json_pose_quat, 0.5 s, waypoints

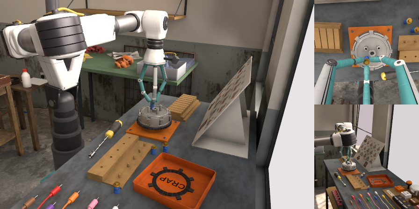R 471 5 115, 0 0 -100, -47 -88 0, 17, tips 0 -15 200, 13 8 200, -13 7 200. Base. Camera 848 -803 482, -37 84 -40, 91 42 4
{"arm": {"position": [0.471, 0.005, 0.115], "rotation": [0.001, 0.970, -0.244, -0.002], "gripper": 0.017, "thumb": [0.000, -0.015, 0.200], "index": [0.013, 0.008, 0.200], "middle": [-0.013, 0.007, 0.200]}, "base": [0.000, 0.000, 0.000]}

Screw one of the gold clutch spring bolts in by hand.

{"arm": {"position": [0.471, 0.005, 0.113], "rotation": [0.000, 0.994, -0.107, -0.002], "gripper": 0.015, "thumb": [0.000, -0.014, 0.200], "index": [0.010, 0.006, 0.200], "middle": [-0.011, 0.006, 0.200]}, "base": [0.000, -0.001, 0.000]}
